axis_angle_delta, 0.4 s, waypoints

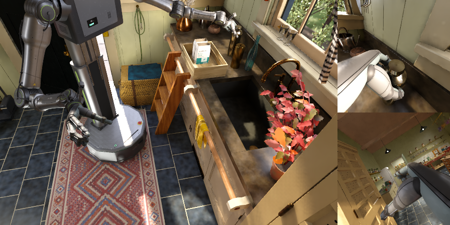R 660 -498 1190, 97 17 -17, 23 -87 44, 114, tips 18 -13 147, 25 124 148, 5 125 149, -15 125 145, -33 123 122. L 647 928 999, 61 23 -75, 36 -93 0, 81, tips 19 -9 148, 25 -107 149, 5 -109 149, -15 -103 145, -33 -105 130. Camera 1153 -748 1798, -39 56 -73, 81 58 1

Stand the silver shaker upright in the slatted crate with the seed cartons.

right position: 0.0 0.0 0.0; rotation: 0.61 -0.78 0.14 0.1
left position: 0.0 -0.1 1.2; gripper: 6.4; thumb: 0.1 -3.3 -0.5; index: 0.0 1.8 -0.1; middle: 0.0 1.1 -0.1; ring: 0.0 0.5 0.0; little: 0.0 0.1 0.0
